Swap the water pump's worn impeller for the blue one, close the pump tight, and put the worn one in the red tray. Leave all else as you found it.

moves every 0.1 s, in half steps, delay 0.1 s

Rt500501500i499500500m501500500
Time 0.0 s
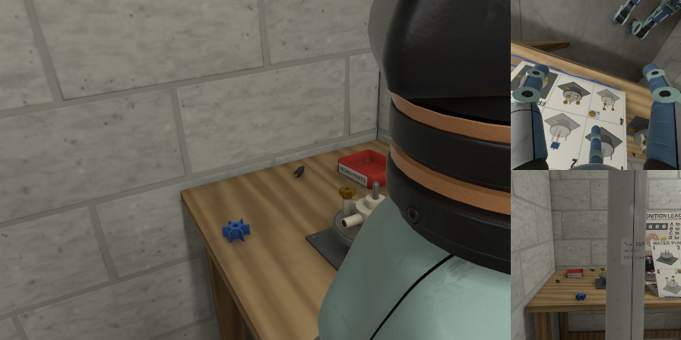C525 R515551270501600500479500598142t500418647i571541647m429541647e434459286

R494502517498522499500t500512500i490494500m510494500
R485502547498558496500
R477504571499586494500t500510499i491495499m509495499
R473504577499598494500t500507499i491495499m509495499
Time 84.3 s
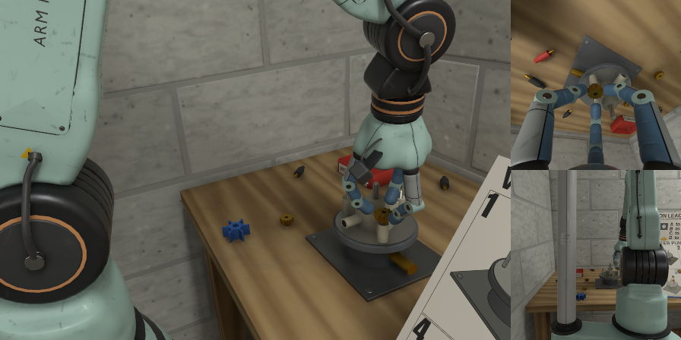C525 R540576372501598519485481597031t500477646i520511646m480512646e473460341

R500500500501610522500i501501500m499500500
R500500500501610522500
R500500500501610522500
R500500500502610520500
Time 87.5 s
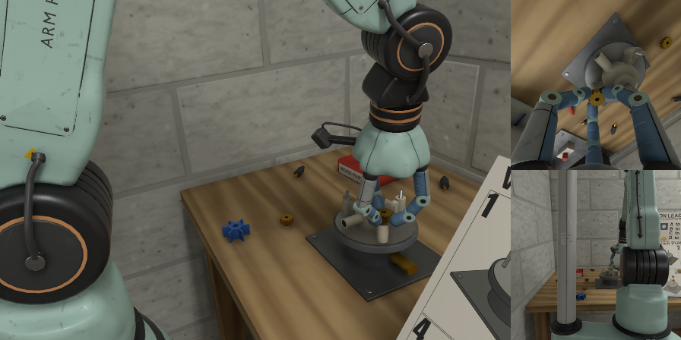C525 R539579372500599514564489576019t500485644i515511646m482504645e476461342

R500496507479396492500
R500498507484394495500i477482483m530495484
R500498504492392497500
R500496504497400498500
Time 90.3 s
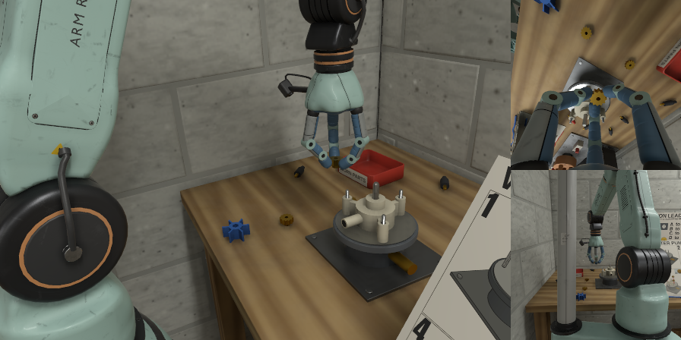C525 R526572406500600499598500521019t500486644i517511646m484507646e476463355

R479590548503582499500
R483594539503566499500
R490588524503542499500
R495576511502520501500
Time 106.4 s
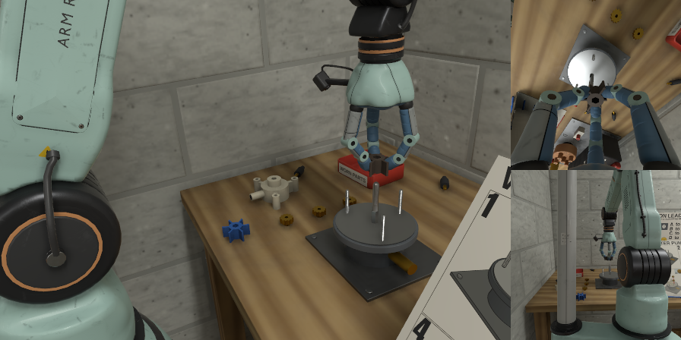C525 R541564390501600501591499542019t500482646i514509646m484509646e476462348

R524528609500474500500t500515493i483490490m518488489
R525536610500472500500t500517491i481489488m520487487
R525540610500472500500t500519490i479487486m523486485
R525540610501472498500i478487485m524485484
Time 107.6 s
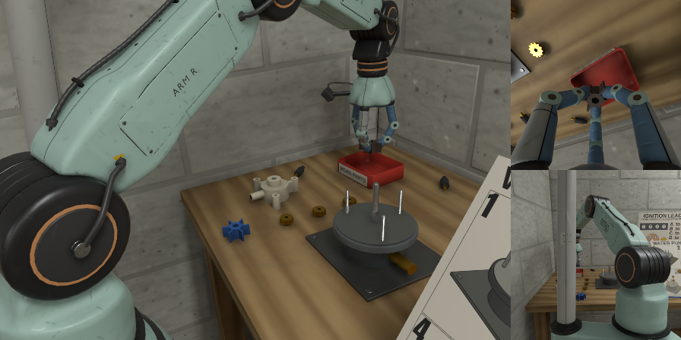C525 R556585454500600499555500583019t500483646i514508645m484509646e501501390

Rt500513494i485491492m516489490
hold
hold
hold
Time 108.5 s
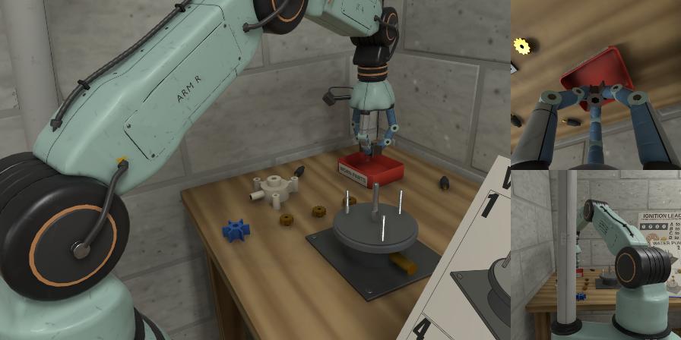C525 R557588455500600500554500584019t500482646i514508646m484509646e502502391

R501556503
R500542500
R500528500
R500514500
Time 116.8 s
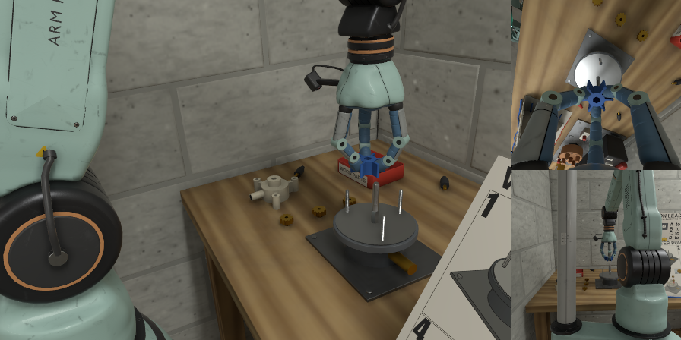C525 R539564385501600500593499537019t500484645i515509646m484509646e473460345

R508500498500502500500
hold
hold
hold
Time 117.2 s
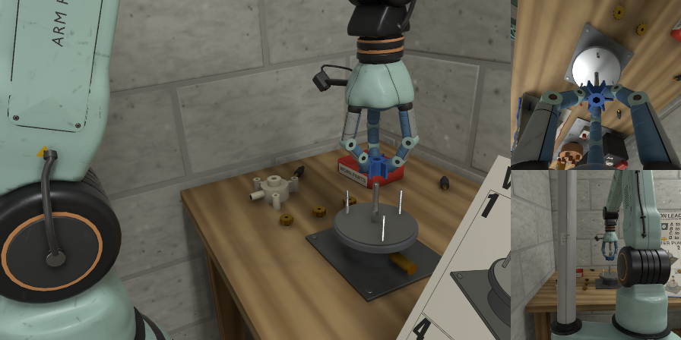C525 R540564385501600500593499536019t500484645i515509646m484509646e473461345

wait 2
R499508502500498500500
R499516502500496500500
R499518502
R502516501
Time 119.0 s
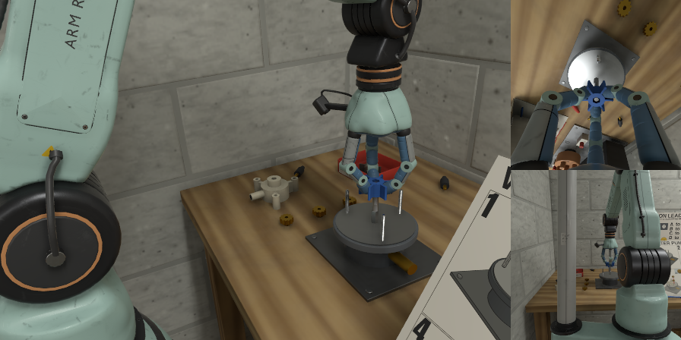C525 R540574385501600500593499538019t500484645i515509646m484509646e477462348

R500532500
R500524500
R499518502
R500516500
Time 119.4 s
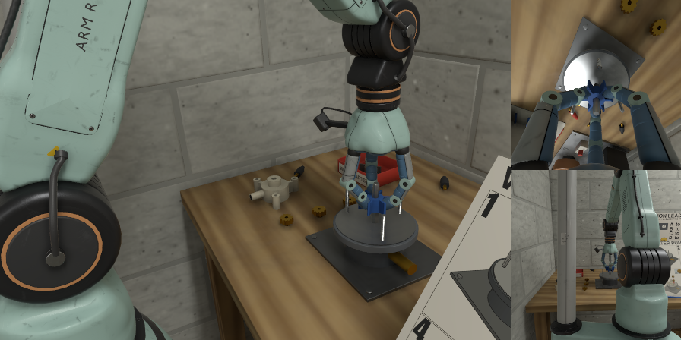C525 R540580385501600500593499538019t500484645i515509646m484509646e481464349

R500520500
R499522502
R499518502i476486484m526487483
R499512502
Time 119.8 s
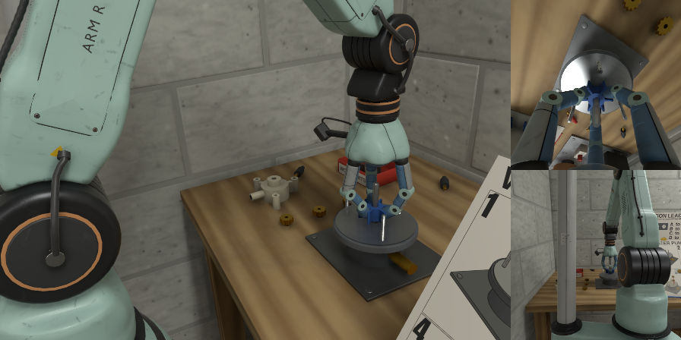C525 R540584385501600500593499538019t500484645i515509646m484509646e483465351

R499508502
R499506502
hold
R499502502
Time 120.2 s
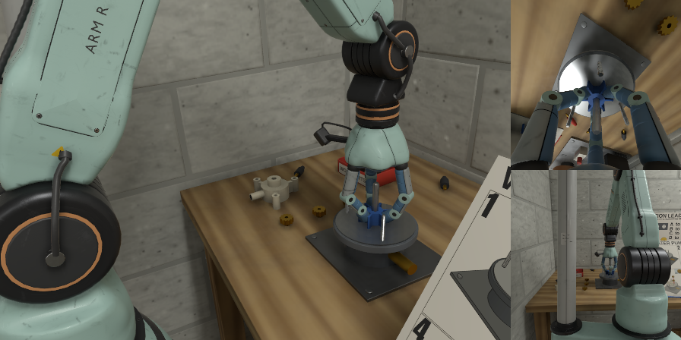C525 R540586385501600500593499538019t500484645i515509646m484509646e484466351

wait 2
Rt500510495i487493493m514492493
Rt500499500i499500500m501500500
Rt500498500i502501500m498501500
Rt500496500i503502500m497502500
Rt500491500i508504500m493504500
R500500500t500490501i509504500m493504500
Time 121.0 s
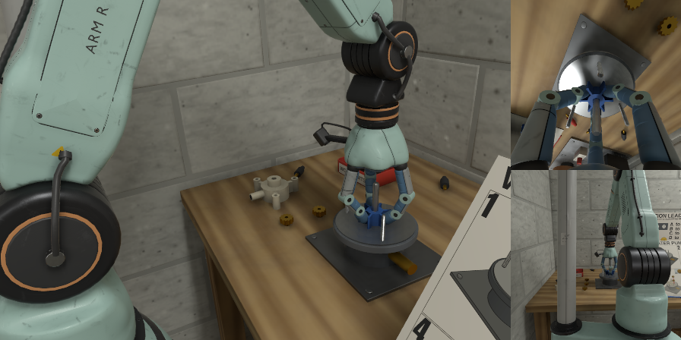C525 R540586385501600500593499538026t500480646i517511646m481511647e484466351

Rt500493501i506503500m495503500
Ri502501500m499501500
hold
hold
R500482500
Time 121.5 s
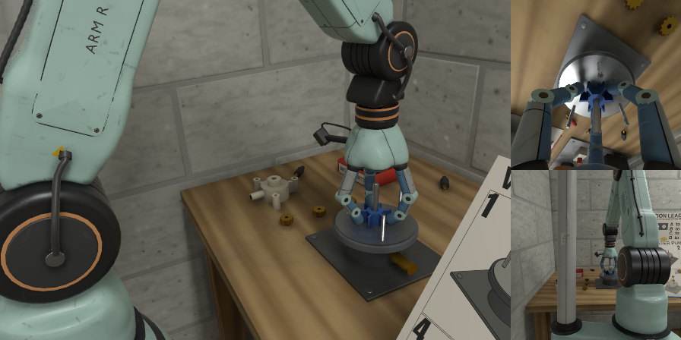C525 R540586385501600500593499538040t500472647i524514646m476514647e484466351

R500450500
R495422504500498500500
R488406516500496500500
R473424540500490500500
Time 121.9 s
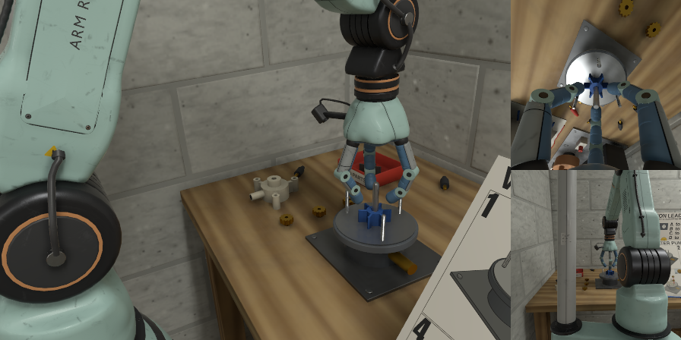C525 R539574386501600500592499539040t500472647i524514646m476514647e478463348

R452466569499482502500
R439504589499476502500
R434526593499474502500
R434534591502476501500
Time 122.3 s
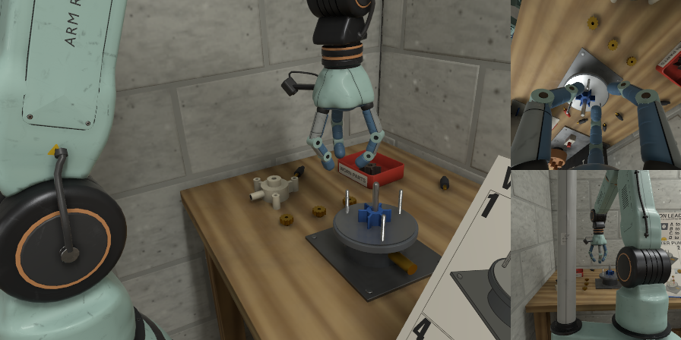C525 R527569404501600499585499553040t500472647i524514646m476514647e473462351

R434538591502476501500
R434538593502474501500
R434538593502476501500
R438538588502478501500
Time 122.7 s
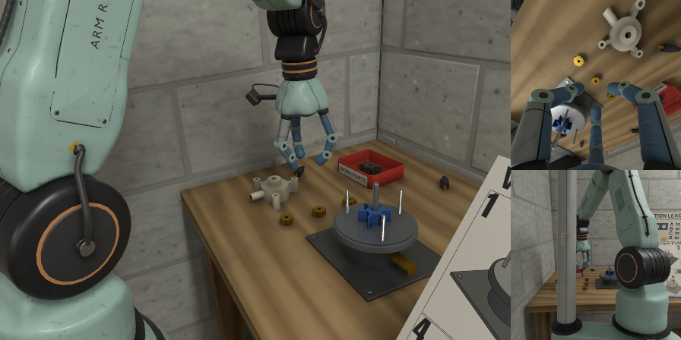C525 R514575421501600500575499566040t500472647i524514646m476514647e474464359

R443534580502478501500
R454528566502482501500
R465522549502486501500
R478514531502492501500
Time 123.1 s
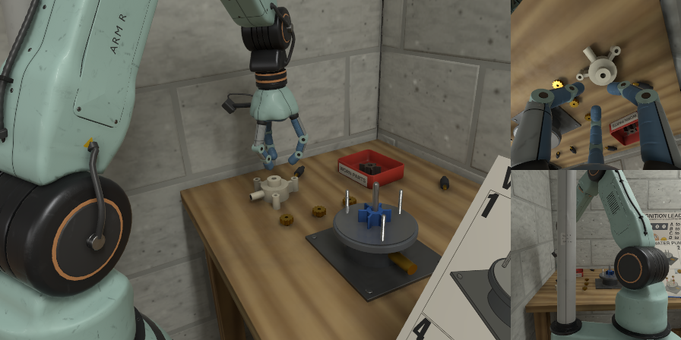C525 R503582437501600499565500576040t500472647i524514646m476514647e475469371

hold
R499502502
hold
hold
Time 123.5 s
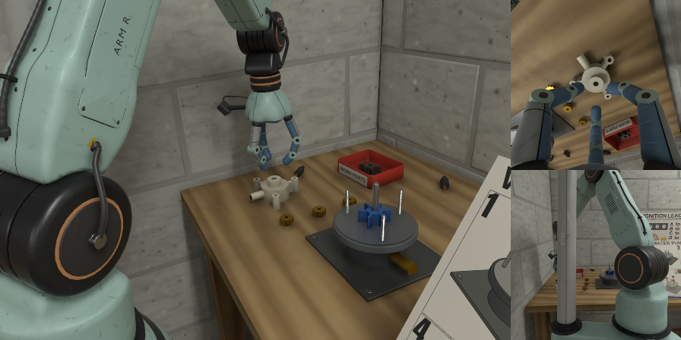C525 R501583440501600500563499578040t500472647i524514646m476514647e475470374

hold
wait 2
R500512500500496500500t500488500i511506500m489506500
R500524500500494500500t500483500i515508500m485508500
R502530501500494500500
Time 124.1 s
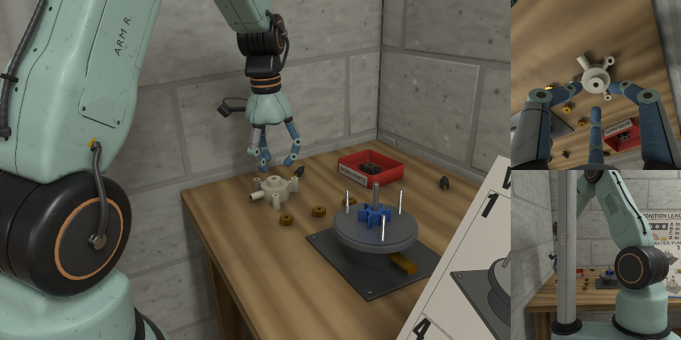C525 R501585440501600500562500579052t500465647i529517646m471517647e475470374

R500530500i507504500
R500530500
R500530500
R500530500
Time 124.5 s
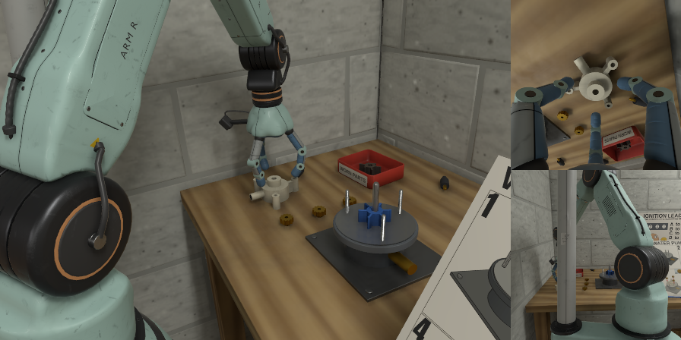C525 R501592440501600500560500580074t500455647i539522646m461522647e477473378

R500530500
R500526500
R500520500
R500512500
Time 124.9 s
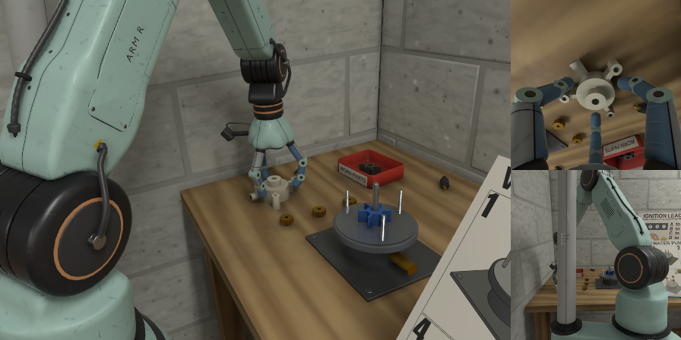C525 R501598440501600500560500580074t500455647i539522646m461522647e478476381

hold
hold
hold
Rt500512500i490494500m510494500
Rt500503500i496498500m504498500
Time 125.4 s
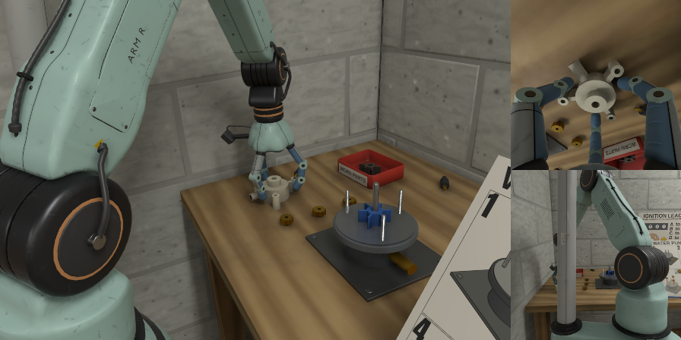C525 R502598440501600500560499580069t500457647i537521647m463521647e478476381

Rt500509499i489494498m511494498
Rt500505500i496498500m505497500
Ri496498500
Rt500504499i495497499m505497499
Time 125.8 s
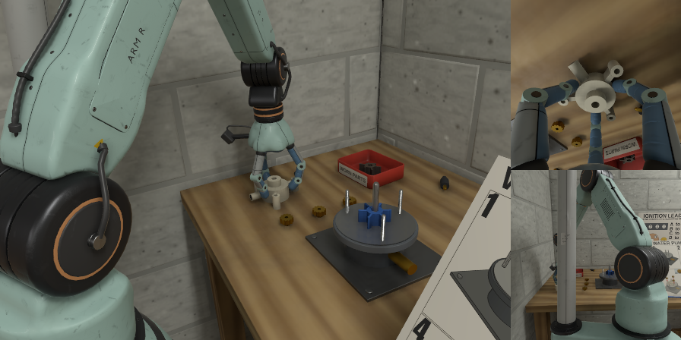C525 R501598440501600500560499580057t500463647i531518646m469518647e478476381

Rt500510496i486492495m514492495
Rt500516494i479488491m521488491
R500490500t500516495
R498470499i480489492
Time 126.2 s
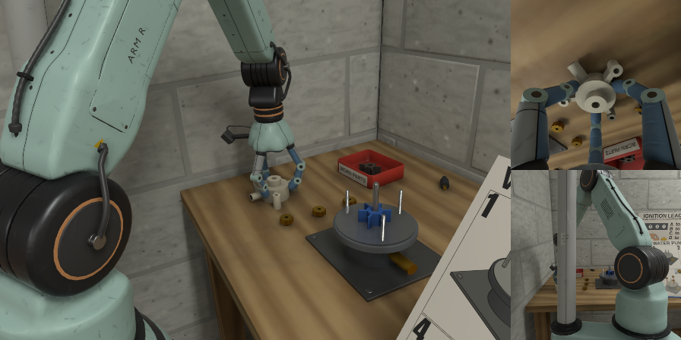C525 R502598440501600500560499580054t500465646i530517646m471517646e478475381

R498450499i480489493m519489493
R500438500
R502448501
R500476500
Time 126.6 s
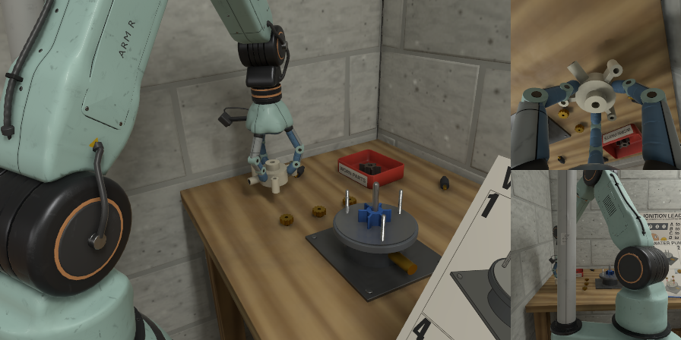C525 R501587440501600501560499580054t500465646i530517646m471517646e476472376

R500496500
hold
hold
R517486477
R535470451
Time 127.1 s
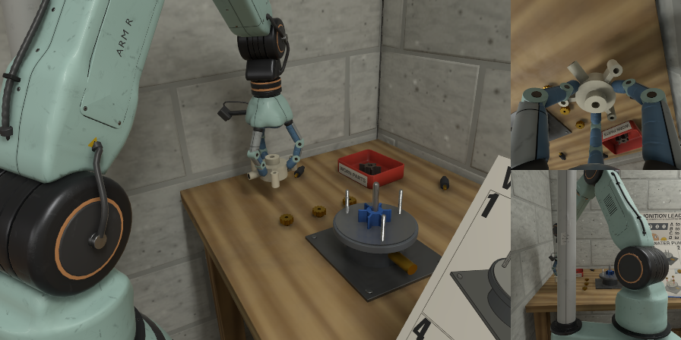C525 R501586440501600500560499580054t500465646i530517646m471517646e475471375

R549456429502502501500
R556450422500504500500
R561448418
R562448416498504499500
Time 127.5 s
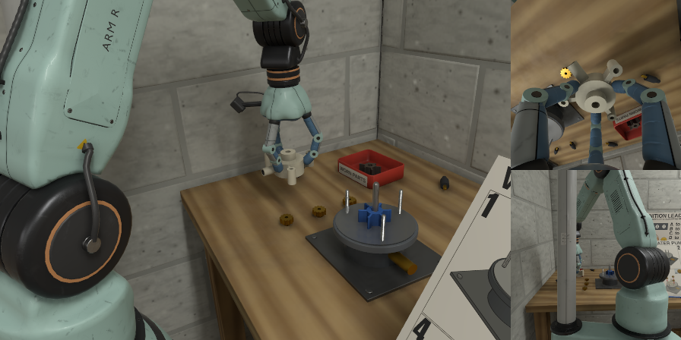C525 R511578427500600501561499579054t500465646i530517646m471517646e475466364

R560450415
R560452415499504502500
R565458411
R565466411498504499500
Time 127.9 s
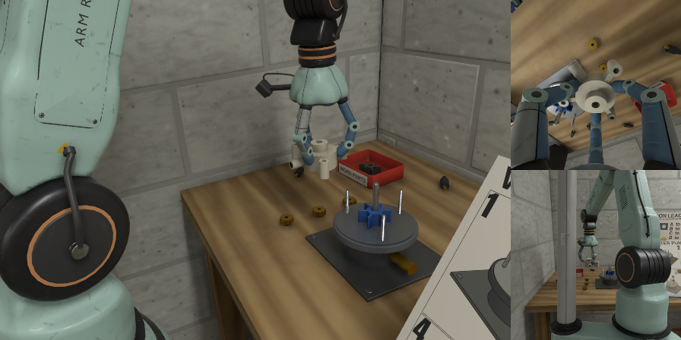C525 R524567408500600501563499577054t500465646i530517646m471517646e473461352

R561480418
R553492427498504499500
R541500446
R528504463
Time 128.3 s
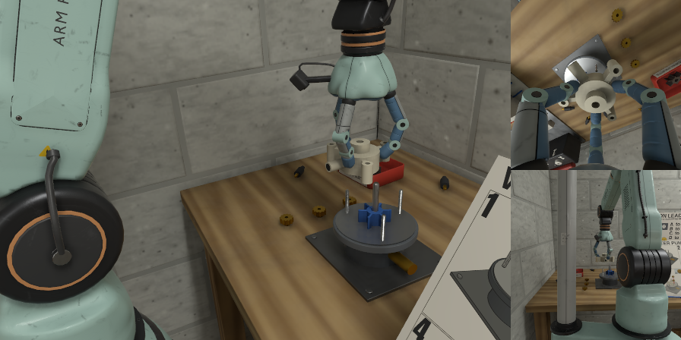C525 R537562390500600502565499576054t500465646i530517646m471517646e472460346

R513504482
hold
hold
hold
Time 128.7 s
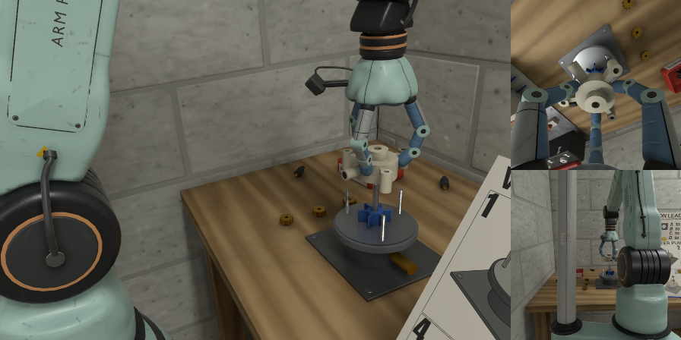C525 R540563385500600501565499576054t500465646i530517646m471517646e473461345

R501508498
R501518498500502500500
R498528499
R498534499
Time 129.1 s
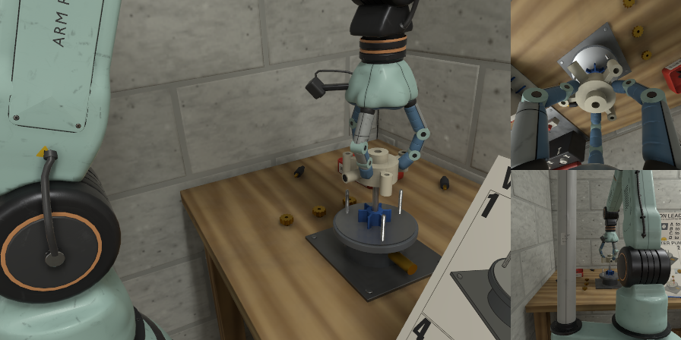C525 R541564385501600501566499575054t500465646i530517646m471517646e474461346

R500530500
R500522500
R500516500
R500514500
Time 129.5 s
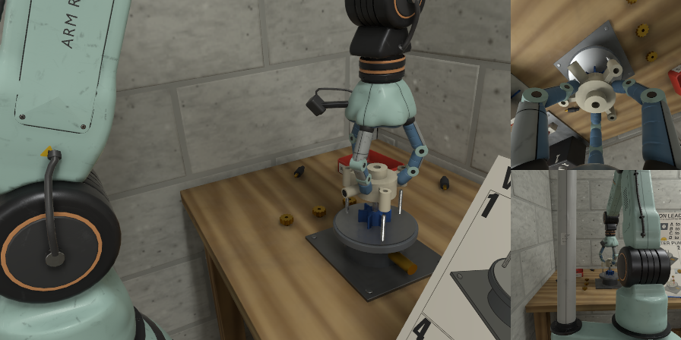C525 R540571385500600501566499575054t500465646i530517646m471517646e477462347

R500512500
R500510500
hold
hold
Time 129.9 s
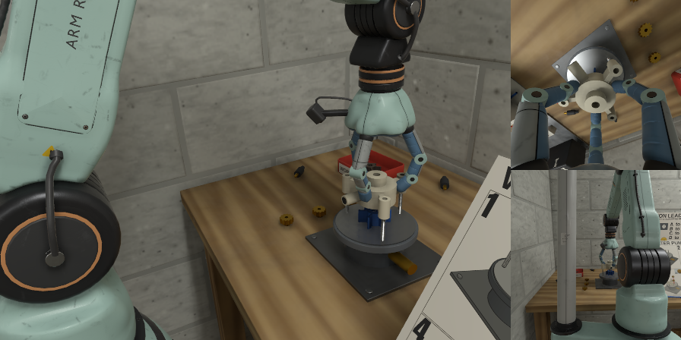C525 R540574385501600501566499575054t500465646i530517646m471517646e478463348

hold
R500510500
R500522500
R500528500i479490493
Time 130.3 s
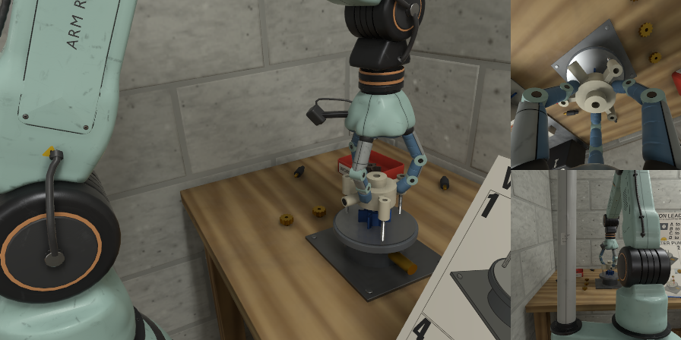C525 R540574385501600501566499575054t500465646i530517646m471517646e478463348

R500530500
R500528500
R498522499
R500516500
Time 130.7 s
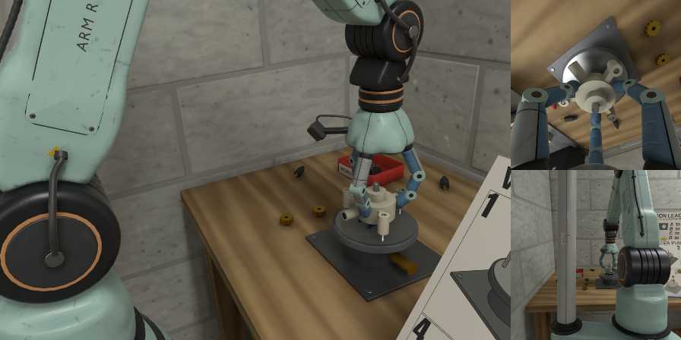C525 R540581385501600501566499575054t500465646i530518646m470517646e482465350

R500512500
R500508500
R500504500
hold
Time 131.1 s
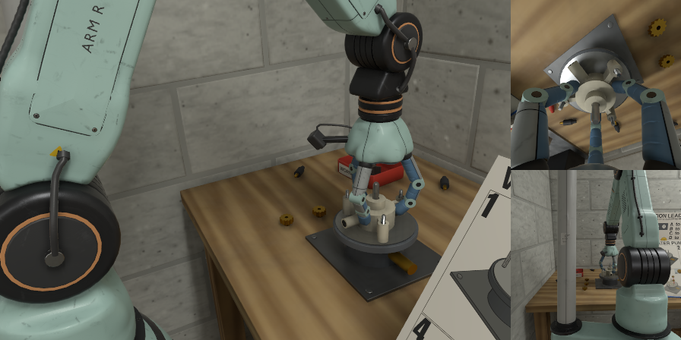C525 R540584385501600501566499575054t500465646i530518646m470517646e483465350

hold
Rt500507498i489494497m510494497
Rt500501500i499500500m501500500
Rt500498500i502501500m498501500
Rt500496500i503502500m497502500
Rt500493500i507504500m493504500
Rt500493500
Rt500496500
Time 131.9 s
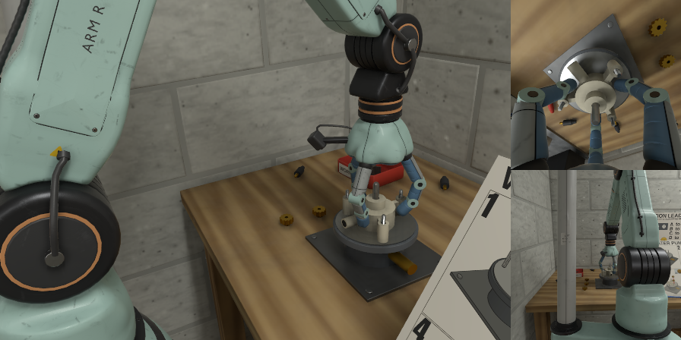C525 R541584385501600501566499575066t500458646i535521646m465520646e483465350

hold
hold
hold
R500480500
R500448500
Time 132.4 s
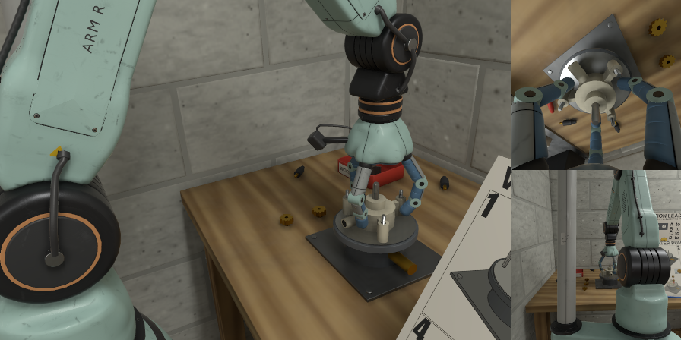C525 R540584385500600501566499575072t500456646i538522646m462522646e483465350

R493426512500488500500
R483418532500470500500
R468442558497446501500
R454484585497422501500
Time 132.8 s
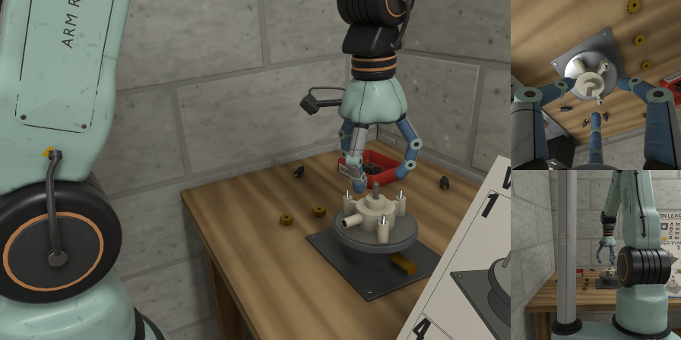C525 R538568390501600501554499584072t500456646i538522646m462522646e476462347

R448526595499412502500m500500501
R450556591500416500500
R458572575502428501500
R468580555502446501500
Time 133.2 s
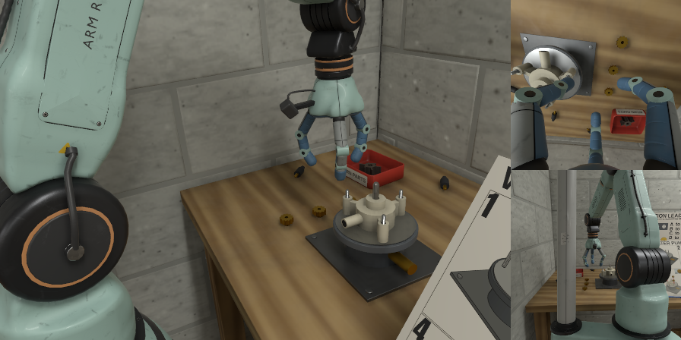C525 R527575409501600500495501600072t500456646i538522646m462522647e477463355

R479574537502464501500
R484560525502476501500
R490536515500486500500
hold
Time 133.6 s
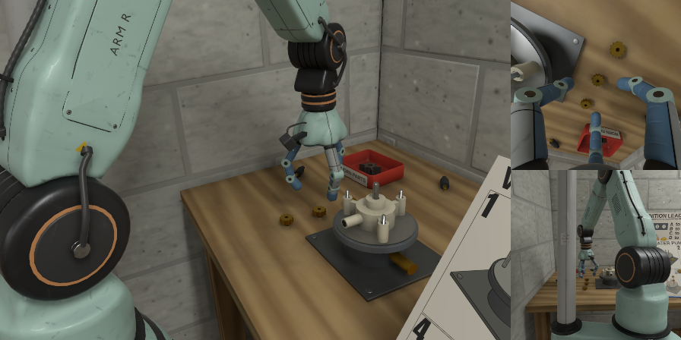C525 R523589417500600500469501595072t500456646i538522646m462522647e482469365

R500504500
hold
hold
hold
hold
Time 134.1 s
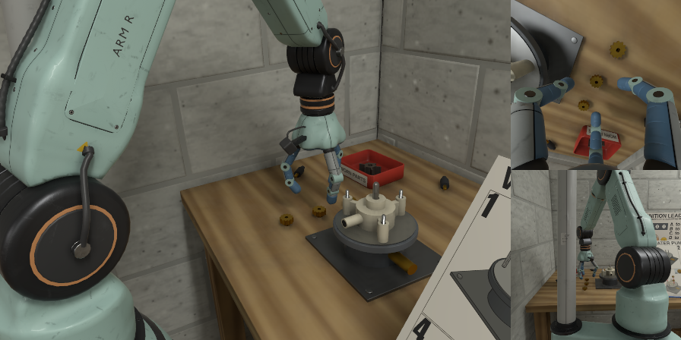C525 R523590417501600500469500595072t500456646i538522646m462522647e483470366

hold
R497528498502500501500t500511501i490494501m511494500
R493556496
R495556497t500512500i490494500m511494499
R498540499501502498500t500502499i497498499m503498499
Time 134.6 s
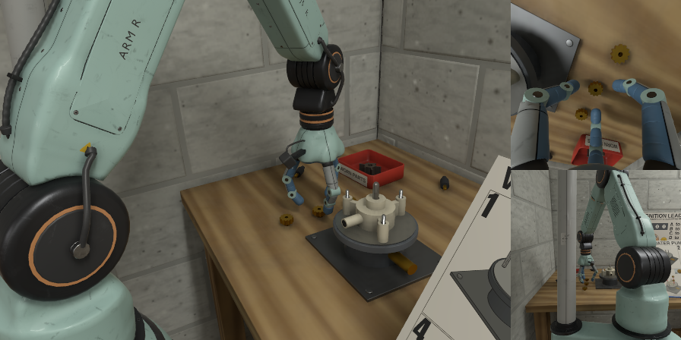C525 R522598416500600500469500595050t500467647i529517647m472516647e486473369

R498522499t500508498i491494497m509494497
Rt500502499i497498499m502499499
Rt500508498i491495497m508495497
Rt500502501i499500501m500500501
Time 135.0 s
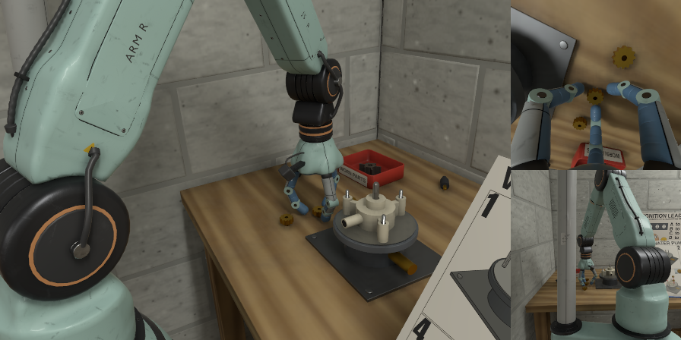C525 R522601416501600501470500595037t500472645i523513645m478513645e486474370

Rt500502500i496498500m504498500
Rt500499501i502501502m498501502
Rt500504499i495497499m504497499
Rt500508501i493496501m506496501
Rt500501500i497498499m503499499
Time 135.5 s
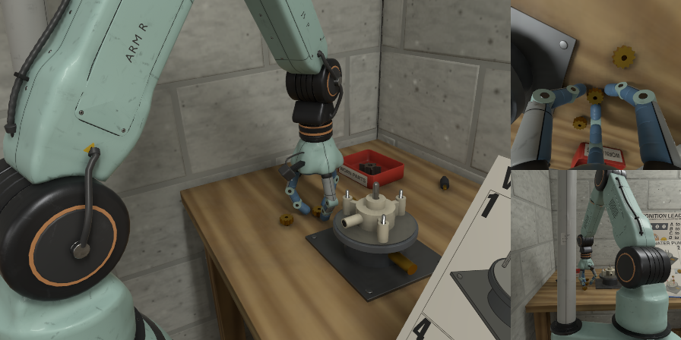C525 R522601416501600501470500595027t500478646i518510646m482510645e486474370

Rt500509496i488493494m512493494
Rt500516492i479488487m521488487
hold
R500498500t500516493m520489489
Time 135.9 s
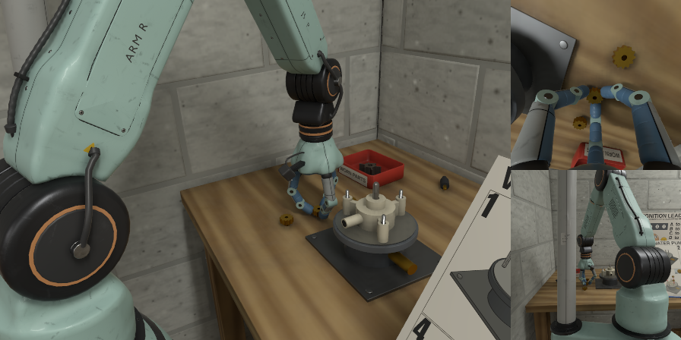C525 R522601416501600501470500595020t500480645i515508644m485508644e486474370

R500484500
R500468500i480489488m521489488
R500456500t500516492i479488487m521488487
R500452500t500517492
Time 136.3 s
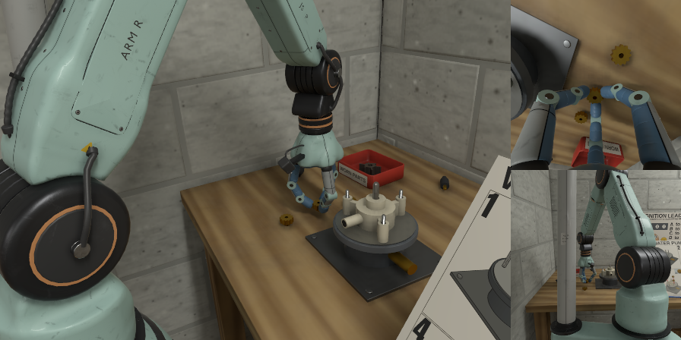C525 R522595416501600501470499595019t500481645i515508644m485508645e484471367

R500468500i478488486m522488486
Rt500518491m522487486
R500500500
hold
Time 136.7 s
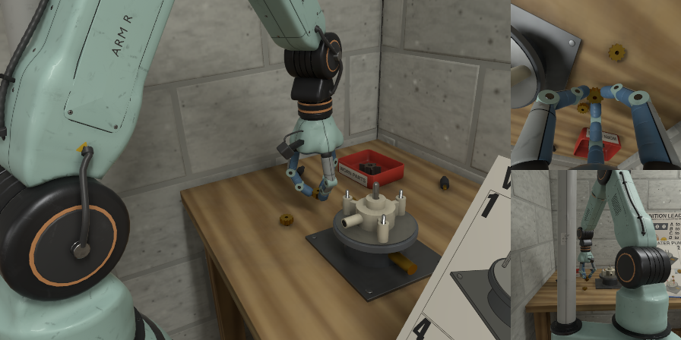C525 R522591416501600501470499595019t500481645i515508644m485508645e482469365

R501496498
R504474490500496500500
R508446479500494500500
R513424468500492500500
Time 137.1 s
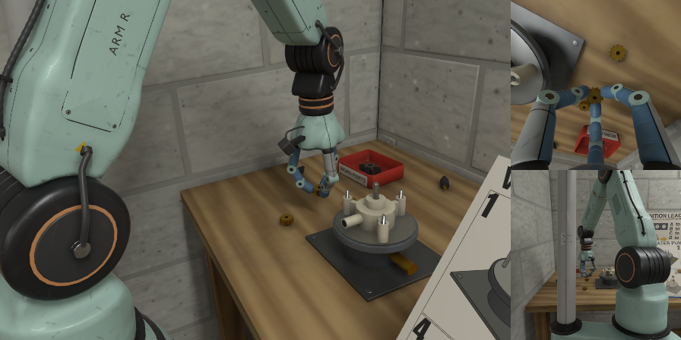C525 R522587415501600501468500595019t500481645i515508644m485508645e482469364

R518414457499488502500
R526422440499484502500
R533436424500480500500
R538456413500476500500
